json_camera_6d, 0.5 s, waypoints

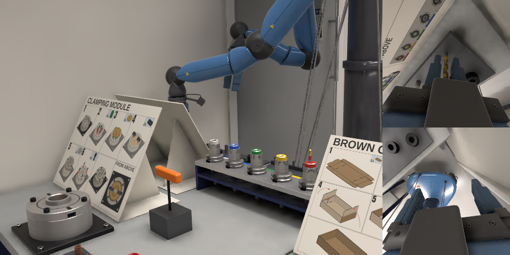R 162 -166 1680, -13 98 17, -24 -20 95, 94. L -43 36 1523, 5 98 20, 35 -21 91, 22. Base. Camera 427, -5 -98 -21
{"right": {"position": [0.162, -0.166, 1.680], "rotation": [-0.963, -0.084, -0.258, -0.237, -0.197, 0.951], "gripper": 0.094}, "left": {"position": [-0.043, 0.036, 1.523], "rotation": [-0.935, -0.023, 0.353, 0.349, -0.210, 0.913], "gripper": 0.022}, "base": [0.000, 0.000, 0.000]}

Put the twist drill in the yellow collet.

{"right": {"position": [0.162, -0.166, 1.680], "rotation": [-0.963, -0.084, -0.258, -0.238, -0.196, 0.951], "gripper": 0.094}, "left": {"position": [-0.041, 0.053, 1.526], "rotation": [-0.936, -0.031, 0.351, 0.349, -0.213, 0.912], "gripper": 0.000}, "base": [0.000, 0.000, 0.000]}
